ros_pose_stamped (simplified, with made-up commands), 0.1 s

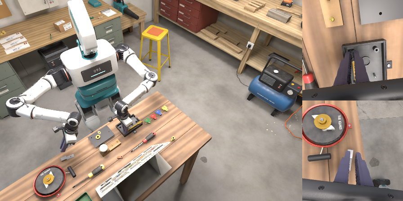R 414 -391 992, -8 -51 -86, -99 14 0, 13. L 466 -3 909, 1 0 -100, -99 -11 -1, 9. Base. Camera 1171 -279 2103, -53 36 -77, 56 83 0
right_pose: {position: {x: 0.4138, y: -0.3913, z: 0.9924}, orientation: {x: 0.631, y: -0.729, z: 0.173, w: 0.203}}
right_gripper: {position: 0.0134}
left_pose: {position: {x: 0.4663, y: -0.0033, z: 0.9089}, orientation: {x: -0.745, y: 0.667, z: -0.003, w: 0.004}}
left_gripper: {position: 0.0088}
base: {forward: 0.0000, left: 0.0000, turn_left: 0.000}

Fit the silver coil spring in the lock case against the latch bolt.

left_pose: {position: {x: 0.4673, y: -0.0033, z: 0.9099}, orientation: {x: -0.745, y: 0.667, z: -0.003, w: 0.004}}
left_gripper: {position: 0.0000}
